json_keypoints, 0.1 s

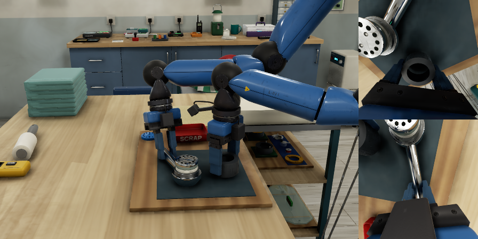R 598 -177 31, -7 30 -95, 98 21 0, 24. L 467 -66 43, 0 1 -100, -75 -66 0, 71. Base. Camera 734 749 473, -17 -92 -34, -98 18 -1
{"right": {"points": [606.0, -213.5, 145.5, 576.3, -182.0, 31.4, 619.5, -172.6, 31.3]}, "left": {"points": [467.7, -66.4, 163.2, 432.9, -95.4, 43.1, 501.6, -35.7, 43.3]}, "base": [0.0, 0.0, 0.000]}

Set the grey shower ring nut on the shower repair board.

{"right": {"points": [605.3, -213.6, 146.0, 581.9, -180.7, 32.0, 613.2, -174.0, 31.9]}, "left": {"points": [466.8, -66.1, 156.8, 436.7, -91.3, 36.7, 496.4, -39.3, 36.9]}, "base": [0.1, 0.1, 0.000]}
